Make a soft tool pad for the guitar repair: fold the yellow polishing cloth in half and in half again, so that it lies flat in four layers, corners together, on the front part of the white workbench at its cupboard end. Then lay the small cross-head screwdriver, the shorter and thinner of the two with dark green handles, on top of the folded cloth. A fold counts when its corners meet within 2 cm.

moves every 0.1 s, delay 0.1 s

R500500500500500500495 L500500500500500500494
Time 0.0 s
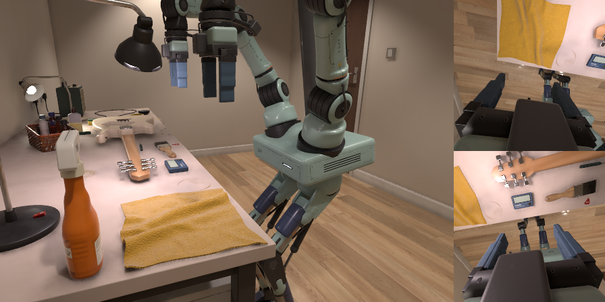C517 R463520483500600500464500593094e508463543 L498521398500600500463500593094e562463437

R502506495499496501500 L499505496500495500500
R505516488496489502493 L498514489500487500495
R508526481494483502500 L496522483500481500500
R509531477493481503494 L496525481500478500495
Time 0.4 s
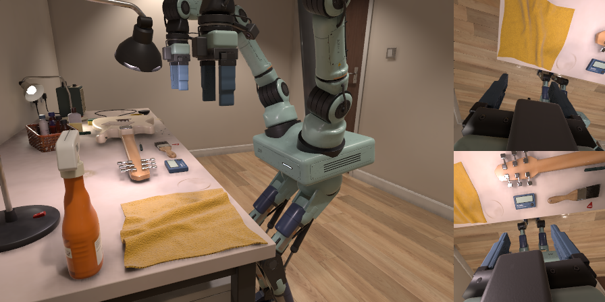C517 R465524479498600496454503589083e508463543 L497525395500600500452500588083e560465435

R509533476493480503500 L495525481500477500500
R510533476493479503494 L496525481500477500494
R510532476493479503500 L495525481500477500500
R510532476492479503494 L496525481500478500495
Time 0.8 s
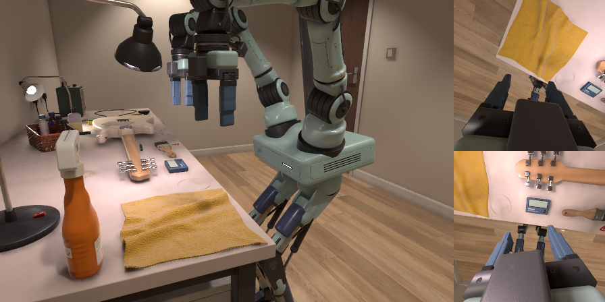C517 R468536471497599487433507573071e506465542 L496534388500600500429500571072e556468432

R509532476492479503500 L495525481500478500500
R509533476492479503495 L496525481500478500494
R509532476492479504500 L495525481499477500500
R509532475493479504494 L496525481499477500495
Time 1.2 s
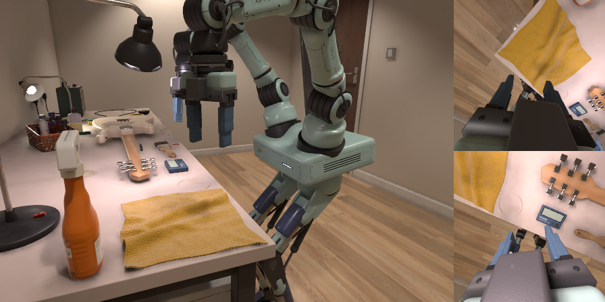C517 R472548462498597477416511553060e503467540 L494543381500600500413500548061e551473428

R508530474493479503500 L496525481500477500500
R506530473493480503495 L496525481500478501494
R504529470492480503500 L496525481500478500500
R502528468492480503496 L495525482500478500495
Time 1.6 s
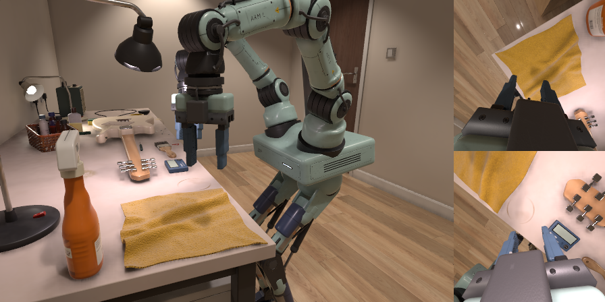C517 R474559452501595468405510528049e498473535 L493552374500600500402500522050e546479425

R500526466492479503500 L496525481500477500500
R498524464493479503496 L495525481499477500494
R495522461493479504500 L496525481499477500500
R493520458492479504496 L495525481500478500495
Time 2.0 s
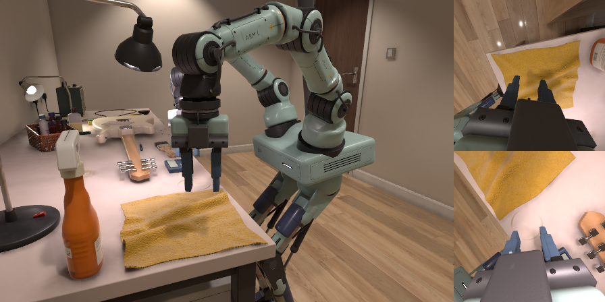C517 R474568439507592461400508501041e491483527 L491561367500600500400500493039e541487421

R490519455492479503500 L496528481500478500500
R489519454492479503497 L496532481500478500500
R489518456493481503500 L497534486500483500500
R490516460493483503500 L498533492500490501500
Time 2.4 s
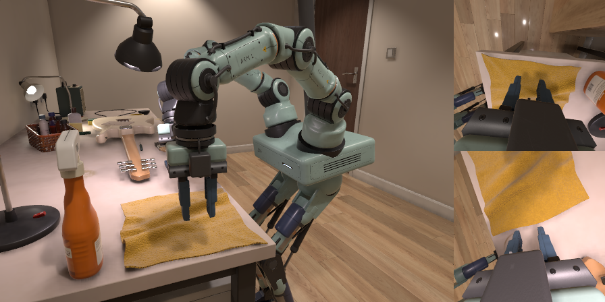C517 R470575423515588456403503475034e486500517 L490572361501600500405501468034e537498417

R493511471495487502500 L499525497
R496506484
L500504500
hold
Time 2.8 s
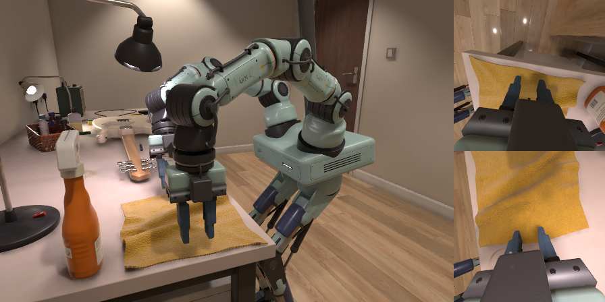C517 R469578416518587454407501464034e487510510 L490578360500600500407500465034e536501416

hold
R501501501 L500501500
R503507502500501500500 L501506500
R505514503 L502511500
R504513503500501500500 L503515500500501500500
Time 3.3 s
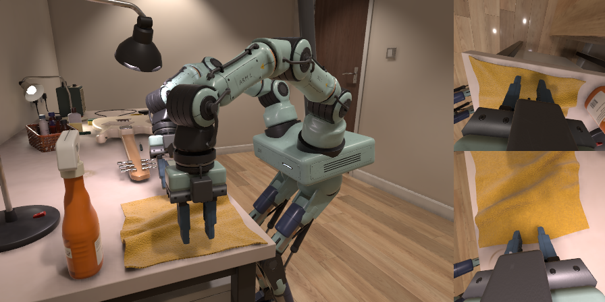C517 R469579416518587453406500465034e486510511 L490579360500600500406500465034e536501416

R502508501 L502516500
R501506500 L501514500
R500508500 L500511500
R501508501 L500506500
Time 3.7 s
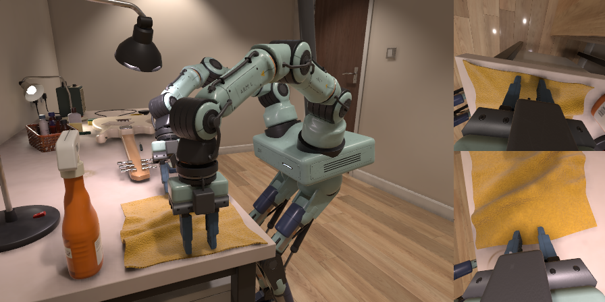C517 R470582417518587453406500465034e486511511 L491585360500600500406500465034e536503415

hold
hold
R500503500
R500503500500500500494 L500504500500501499494
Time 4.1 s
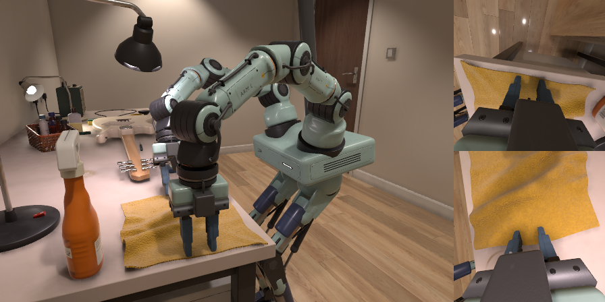C517 R470583417518586453406500465034e486511511 L491585360499600500406499465034e536503415

hold
R500503500501500500494 L500504500500500500494
hold
R500503500501500500494 L500504501501500500494
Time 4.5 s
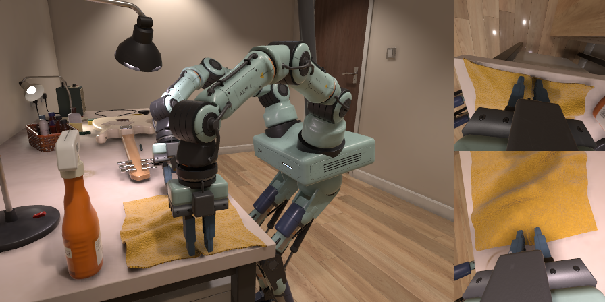C517 R470583417517586453406500465022e486511511 L491585360500600499406499466022e536503415

hold
R500503500500500500494 L500504501501500499494
hold
R500503500500500500497 L500504500500500500497
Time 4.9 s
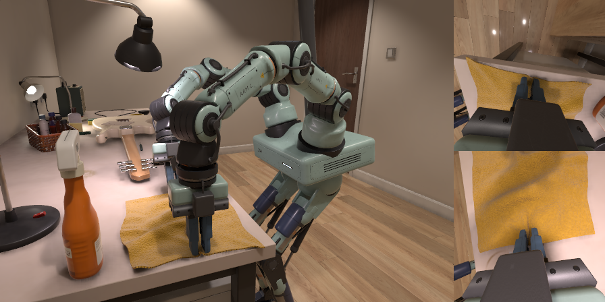C517 R470583417517586453406500465011e486511511 L491585360500600500406500466011e535503415

hold
R499503500501500500497 L500504500500500500497
hold
R500502500 L501502500501500500500
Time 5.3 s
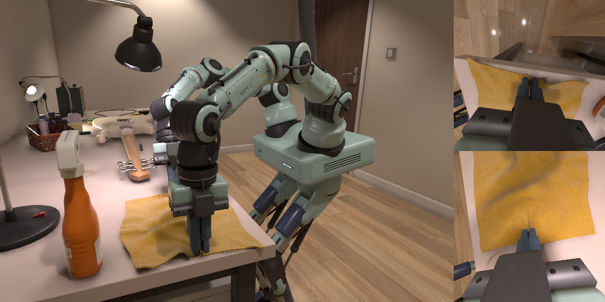C517 R470583417517586453406500465003e486511511 L490585360500600499406499466007e535503415

R501493502499500504500 L503493500500500503500
R503481505497500508500 L505482500498500507500
R505468508496500511500 L509469500496500511497
R508460510496500512500 L511460502495500513500
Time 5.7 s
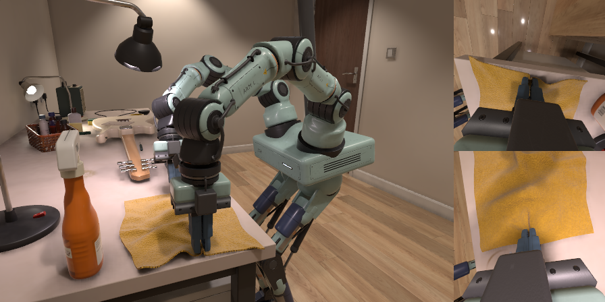C517 R471580418512586451406494465003e487503515 L492581360495600498406494466006e540495416

R511456510497500510500 L515456503496500511500
R514456510497500508500 L517455505498499508500
R519456511499499504500 L522455508
R523458514 L527458512500499501497
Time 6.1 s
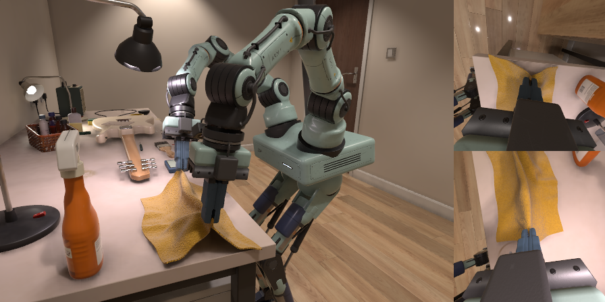C517 R475564421502585447408481466003e492487521 L497566361482598493408481466004e551480421

R531465517501498498500 L534466516501499498500
R537475520502499496500 L540476519502499496500
R542487522503499493500 L544487521503499493504
R544495522503499492500 L545495522503499492500
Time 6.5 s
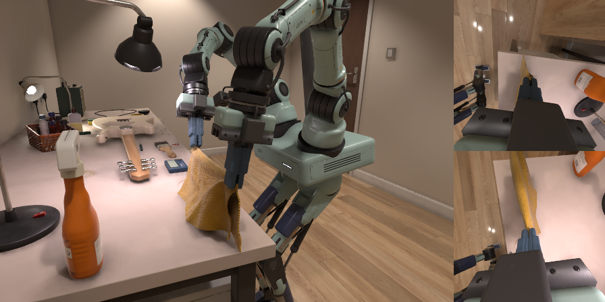C517 R486552428505586448408484465003e497477528 L509554367484599494408483465003e561469428

R544501523503499491500 L546501523503499491500
R543504522503499491500 L546503523503499491500
R539504520503499492500 L542504521503499492500
R533504517503499493500 L534503517503499493500
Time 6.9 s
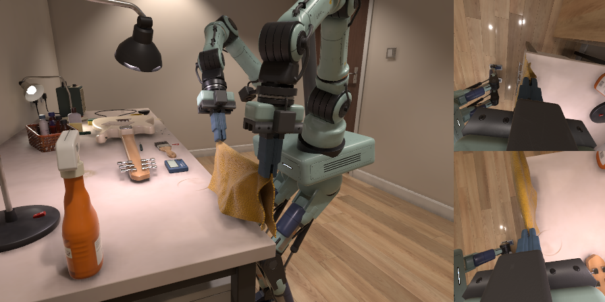C517 R502552436514586452407495463003e499473534 L526554375495600498407494463004e568464433

R521502511 L521502511
L510501505
hold
hold
